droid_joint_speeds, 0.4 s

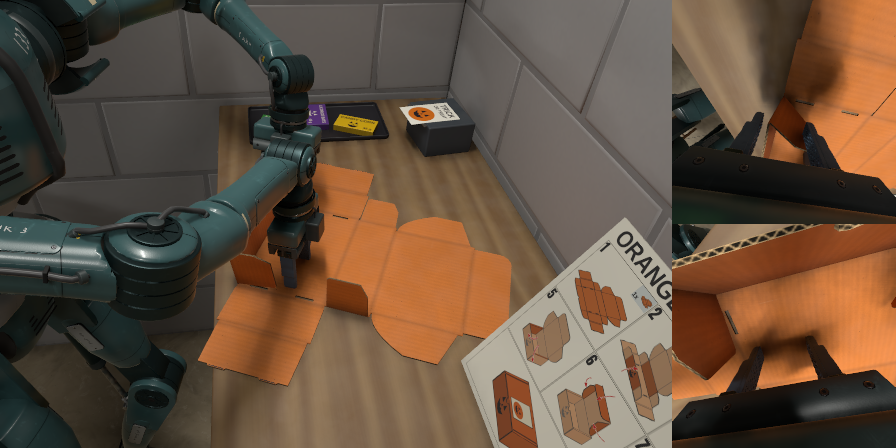R joints 77 -11 -99 66 -101 78 -92, 426 132 15, 5 0 -100, 14 99 0, 59. L joints 79 73 -95 116 -89 71 -57, 371 288 57, -4 -20 -98, 99 -14 -1, 56. Torso joints 457. Base. Camera 552 -490 660, -8 75 -65, 99 14 4

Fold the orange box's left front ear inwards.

[0.00, 0.00, 0.00, 0.00, 0.00, 0.00, 0.00, 0.46, -0.01, -0.03, 0.00, 0.10, -0.05, -0.01, 0.14, 0.80, 0.000, 0.000, 0.000, 0.000]
